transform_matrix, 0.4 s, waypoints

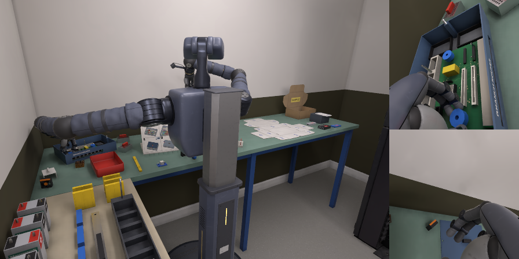R 561 -179 328, 0 1 -100, 88 -47 0, 29, tips 15 25 124, 24 69 125, 7 69 125, -10 40 66, -21 39 60. L 533 557 41, 0 0 -100, -70 72 0, 18, tips 15 -30 124, 24 -63 125, 6 -63 124, -10 -40 59, -21 -40 54. Base. Camera -792 479 547, 84 -44 -31, -46 -89 1
right matrix: 0.472 0.881 0.000 0.561 0.881 -0.472 0.006 -0.179 0.006 -0.003 -1.000 0.328; gripper: 0.029; thumb: 0.015 0.025 0.124; index: 0.024 0.069 0.125; middle: 0.007 0.069 0.125; ring: -0.010 0.040 0.066; little: -0.021 0.039 0.060
left matrix: -0.717 -0.697 -0.002 0.533 -0.697 0.717 0.000 0.557 0.002 0.001 -1.000 0.041; gripper: 0.018; thumb: 0.015 -0.030 0.124; index: 0.024 -0.063 0.125; middle: 0.006 -0.063 0.124; ring: -0.010 -0.040 0.059; little: -0.021 -0.040 0.054
base: 0.000 0.000 0.000

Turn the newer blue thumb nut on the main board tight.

right matrix: 0.472 0.881 0.000 0.560 0.881 -0.472 0.007 -0.180 0.006 -0.003 -1.000 0.328; thumb: 0.016 0.025 0.124; ring: -0.010 0.041 0.066
left matrix: -0.775 -0.632 -0.002 0.533 -0.632 0.775 0.000 0.557 0.002 0.001 -1.000 0.042; gripper: 0.003; thumb: 0.018 -0.057 0.114; index: 0.022 -0.048 0.120; middle: 0.006 -0.052 0.120; ring: -0.010 -0.042 0.056; little: -0.021 -0.041 0.052
